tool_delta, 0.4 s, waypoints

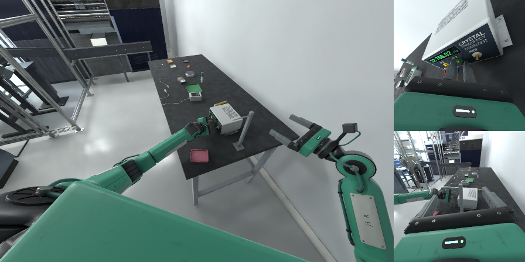R 330 353 354, -56 7 83, 82 -13 56, 110. L 106 618 640, 64 37 68, 23 74 -63, 20. Camera 656, 0 74 68, 100 0 0

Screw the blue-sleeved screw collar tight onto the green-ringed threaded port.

R499500501500500500500 L498495502464500448500
